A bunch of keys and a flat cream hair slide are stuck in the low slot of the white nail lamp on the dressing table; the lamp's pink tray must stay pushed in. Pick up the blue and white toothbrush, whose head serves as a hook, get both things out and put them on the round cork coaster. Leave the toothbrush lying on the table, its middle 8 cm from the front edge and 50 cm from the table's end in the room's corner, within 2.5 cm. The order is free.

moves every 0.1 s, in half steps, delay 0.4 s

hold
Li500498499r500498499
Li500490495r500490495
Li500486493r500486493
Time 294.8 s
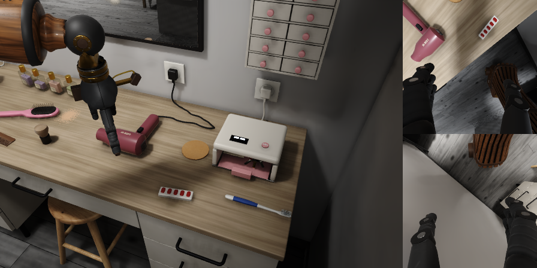C542 R506630206500600500460500592126t500425645i523574647m500574647r477574647e431598173 L442617387500600500540500408126t500576645i523426647m500426647r477426647e361540364

Li500480489r500480489
Li500484491r500484491
Li500487491r500487491
Li500491492r500491492
hold
Lt500499500m500501500
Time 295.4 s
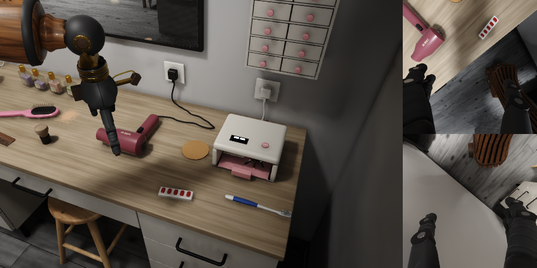C542 R506630206500600500460500592126t500425645i523574647m500574647r477574647e431598173 L442617387500600500540500408126t500576645i523413640m500426647r477413640e361540364

L504498499500508500500t500491500m500509500
L513494499502518499500t500488500m500512500
L519490498503528497500t500489500m500511500
L523488497503534497500t500491499m500511499
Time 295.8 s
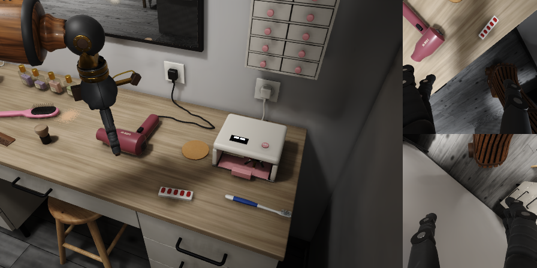C542 R506630206500600500460500592126t500425645i523574647m500574647r477574647e431598173 L442617387500600500540500408126t500576645i523400631m500426647r477400631e361540364

L526488496504536499500t500492500m500511500
L526488496504538499500t500493500m500511500
L525488498503538497500t500494500m500512500
L525490498503536497500t500493499m500512496
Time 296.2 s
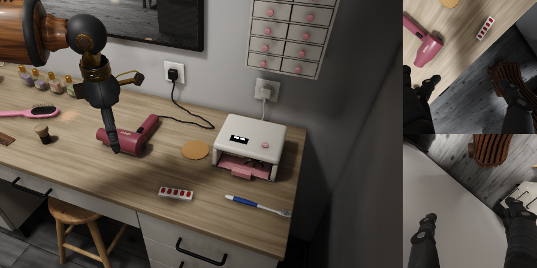C542 R506630206500600500460500592126t500425645i523574647m500574647r477574647e431598174 L444616387501600501528501404110t500565645i523398629m500437647r477398629e362543363

L525490498505536497500t500493499m500512492
L526488496505536497500t500492500m500513486
L526488496505536497500t500492499m500512487
L525488498503538497500t500491496m500510491
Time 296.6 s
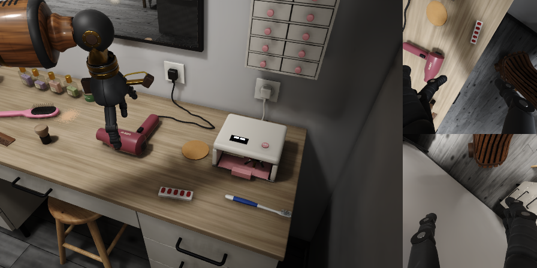C542 R506630206500600500460500592126t500425645i523574647m500574647r477574647e431598174 L450614386504600503500503400090t500558646i523398629m500450647r477398629e365550361

L525488498502538499500t500490493m500503497
L525490498504536499500t500490490m500503499
L525490498505536497500t500487487
L525488498503536497500t500489490
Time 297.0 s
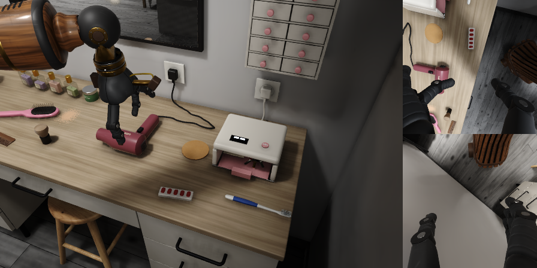C542 R506630206500600500460500592126t500425645i523574647m500574647r477574647e431598174 L456612386507600505473507404065t500550645i523398629m500467634r477398629e369555360

L523488497503536497500t500494498i500500501m500504499r500500501
L525486498505538497500t500497502i500502502m500513495r500502502
L526488496505538497500t500503501i500500501m500500501r500500501
L526488496503536497500t500500497m500497501
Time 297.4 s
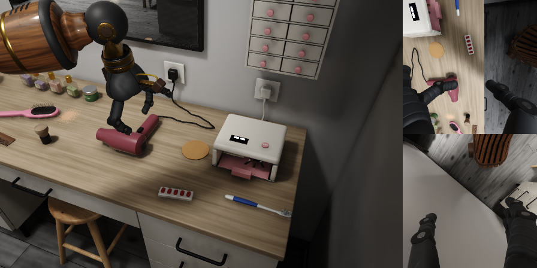C542 R506630206500600500460500592126t500425645i523574647m500574647r477574647e431598174 L461609385510599505447510416047t500536636i523398629m500472631r477398629e373560358

L525488498503536497500
L525488498505536497500t500498498
L525488498504536499500t500496498m500503499
L525490498502536499500t500498500m500499500
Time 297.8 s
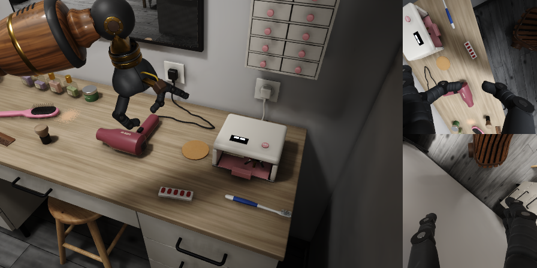C542 R506630206500600500460500592126t500425645i523574647m500574647r477574647e431598174 L467607385514599504426513434033t500530632i523399630m500480628r477399630e378563357

L525488498503538497500t500499500
L525488498505538497500
L525488498505536497500
L525488498503536497500
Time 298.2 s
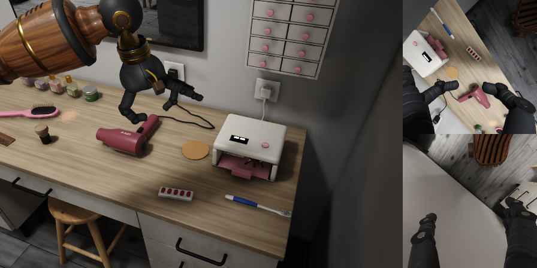C542 R506630206500600500460500592126t500425645i523574647m500574647r477574647e431598174 L472604384516599503411516457038t500530629i523397629m500474630r477397629e384566356

L519492498502526499500
L509496498502512499500
hold
hold
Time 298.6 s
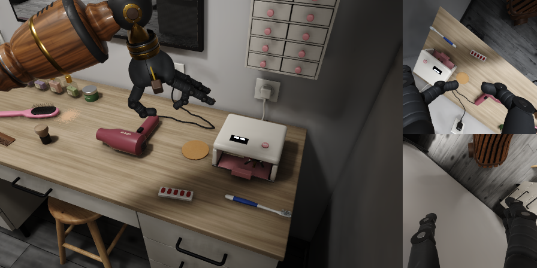C542 R506630206500600500460500592126t500425645i523574647m500574647r477574647e431598174 L478602384519598500403519484038t500529629i523397629m500473630r477397629e390568354

hold
hold
L510494500500514500500
L521490499502530499500
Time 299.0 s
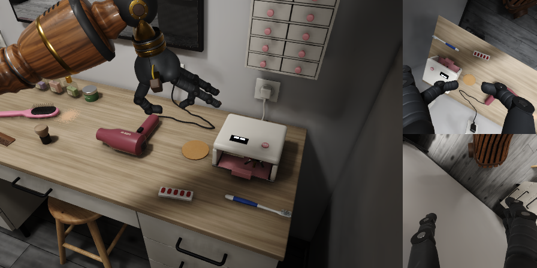C542 R506630206500600500460500592126t500425645i523574647m500574647r477574647e431598174 L481601383520598499402520497038t500529629i523397629m500473630r477397629e393569354

L527488498505538497500
L528490496505538497500
L526488496503536497500
L525488498503536497500
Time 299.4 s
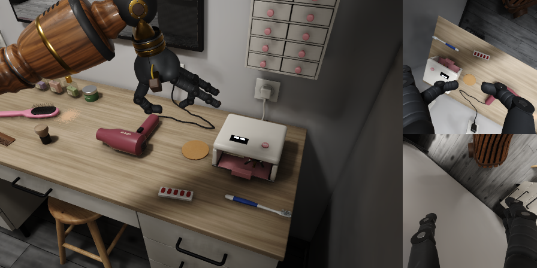C542 R506630206500600500460500592126t500425645i523574647m500574647r477574647e431598174 L481600383520598499402520501038t500529629i523397629m500473630r477397629e394569354

L525488500504538499500
L525488498504538499500
L528488496503536497500
L527488498503536497500
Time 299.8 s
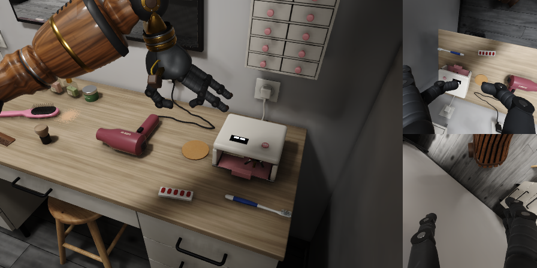C542 R506630206500600500460500592126t500425645i523574647m500574647r477574647e431598174 L487598383522598496407522529038t500529629i523397629m500473630r477397629e401571352

L525488498505536497500
L525488498505536497500
L525488498505536497500
L525488498505538497500
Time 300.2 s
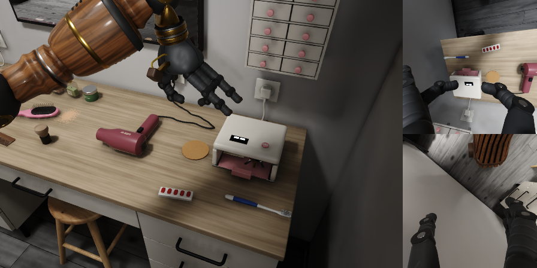C542 R506630206500600500460500592126t500425645i523574647m500574647r477574647e431598174 L493596382521597492419522554038t500529629i523397629m500473630r477397629e409571351

L525488498503538497500
L527488498503536497500
L525488498504536499500
L526488496504536499500
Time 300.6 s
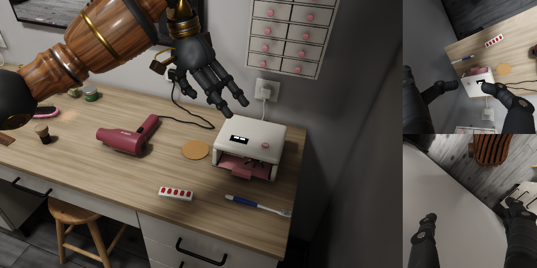C542 R506630206500600500460500592126t500425645i523574647m500574647r477574647e431598174 L499593382521597489438522575038t500529629i523397629m500473630r477397629e417570350

L525488498505536497500
L525488498505536497500
L525486498503536497500
L527488498503538497500
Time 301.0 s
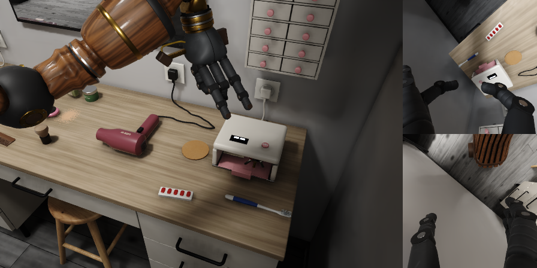C542 R506630206500600500460500592126t500425645i523574647m500574647r477574647e431598174 L504591381519597486462521590038t500529629i523397629m500473630r477397629e426567348

L527488498505538497500
L526488496505536497500
L526488496505536497500
L525488498505536497500
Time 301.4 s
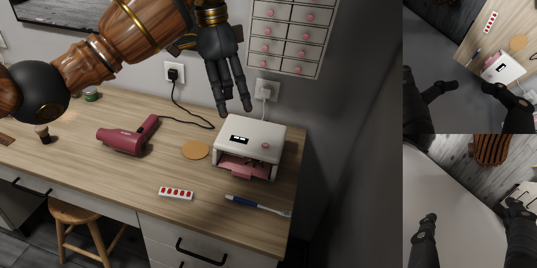C542 R506630206500600500460500592126t500425645i523574647m500574647r477574647e431598174 L510588381517597483488519598038t500529629i523397629m500473630r477397629e434564347

L523488499502532499500
L517490498502526499500
L509494498502514499500
L502498499
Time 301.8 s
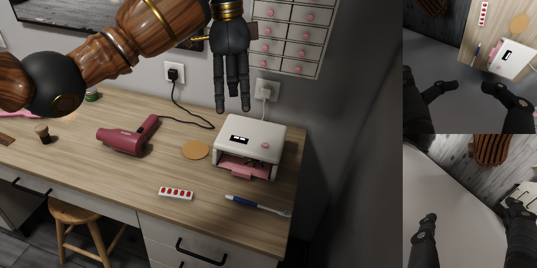C542 R506630206500600500460500592126t500425645i523574647m500574647r477574647e431598174 L516586380514597482517516597038t500529629i523397629m500473630r477397629e442560345

hold
hold
hold
R500504500 L500504500
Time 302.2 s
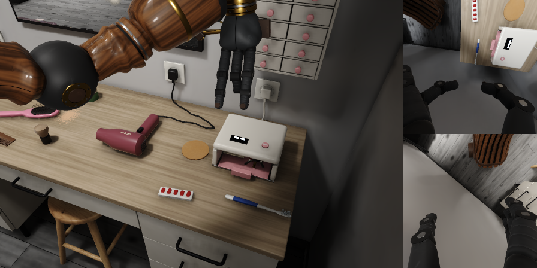C542 R506630206500600500460500592126t500425645i523574647m500574647r477574647e431598174 L520584380512597481535514593038t500529629i523397629m500473630r477397629e447556344

R500512500e500514500 L500514500e500514500
R498522500e500526500 L498524500e500526500
R498530500e500536500 L498532500e500534500
R500538500e500538500 L500538502e500538500
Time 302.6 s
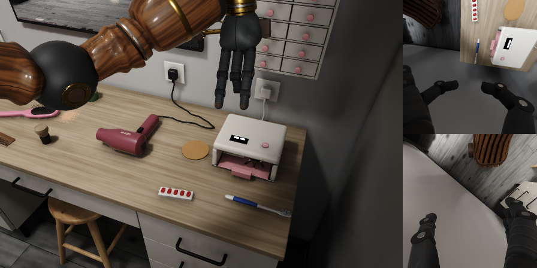C542 R506630206500600500460500592126t500425645i523574647m500574647r477574647e431598174 L520584380512597481535514593038t500529629i523397629m500473630r477397629e447556344

R500548500e499540498 L500546500e500542500
R500552500e497540497 L500550500e499544498
R500546500e498540500 L500546500e500542500
R500540500e500540500 L500540500e500540500
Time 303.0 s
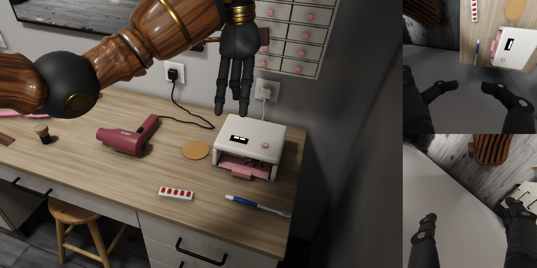C542 R506635206500600500460500592126t500425645i523574647m500574647r477574647e431603173 L520589380512598481535514593038t500529629i523397629m500473630r477397629e447561344

R500538500e500540500 L500536500e500540500
R498540500e500540498 L500540500e500542500
R498538500e500542500 L498538500e500542500
R500538500e500542500 L498540500e500542500
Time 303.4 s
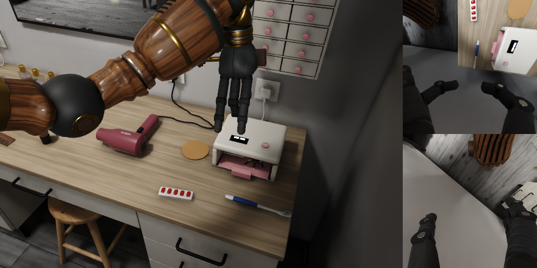C542 R506645206500600500460500592126t500425645i523574647m500574647r477574647e431612173 L520600380512598481535514593038t500529629i523397629m500473630r477397629e446570344

R500538500e502542500 L500538500e500540500
R500542500e500542498 L500540500e500540500
R500540500e500542498 L500538498e500540500
R500540498e500540500 L500542498e500542500
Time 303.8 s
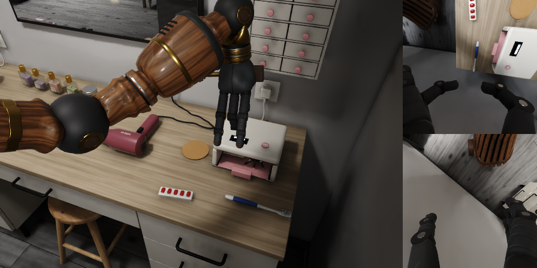C542 R506654206500600500460500592126t500425645i523574647m500574647r477574647e430621173 L520608380512598481535514593038t500529629i523397629m500473630r477397629e446579344

R500538500e500540500 L500540500e500540500
R500540500e500540500 L498540500e500540500
R500538500e500540500 L498536500e500540500
R498538500e500540500 L500538500e500540500
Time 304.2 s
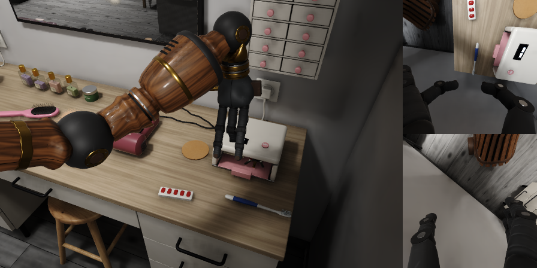C542 R506663206500600500460500592126t500425645i523574647m500574647r477574647e431630173 L520617380512597481535514593038t500529629i523397629m500473630r477397629e446588344

R498538500e500540500 L500538500e502540500
R500542500e500540500 L500540500e500540500
R500540500e500540500 L500538500e500540500
R500540500e500540500 L500540500e500540500
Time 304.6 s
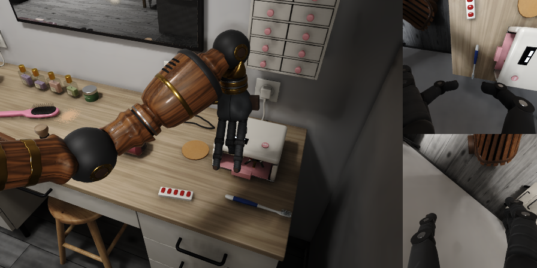C542 R506672206500600500460500592126t500425645i523574647m500574647r477574647e431639173 L520626380512598481535514593038t500529629i523397629m500473630r477397629e446597344

R500540500e500540500 L498540500e500540500
R500538500e500540500 L498540500e500540500
R500536500e500540500 L500536500e500538500
R500530500e502540500 L500530500e502536500
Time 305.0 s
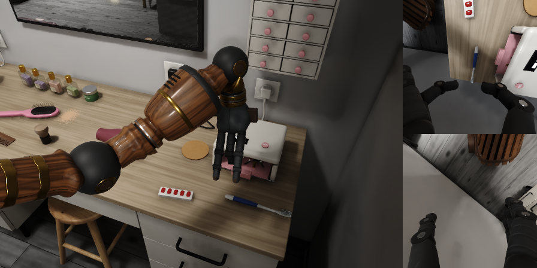C542 R506681206500600500460500592126t500425645i523574647m500574647r477574647e431647173 L520635380512598481535514593038t500529629i523397629m500473630r477397629e446605344

R498520500e504536501 L500520500e503530503
R498510500e502520500 L500510500
R500504500
hold
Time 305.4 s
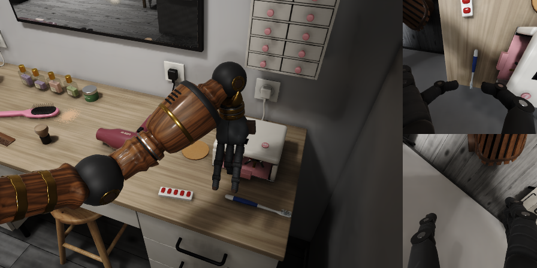C542 R506689206500600500460500592126t500425645i523574647m500574647r477574647e431656173 L520644380512598481535514593038t500529629i523397629m500473630r477397629e446614344

hold
hold
L500520500505502503500
L500540500513502507500
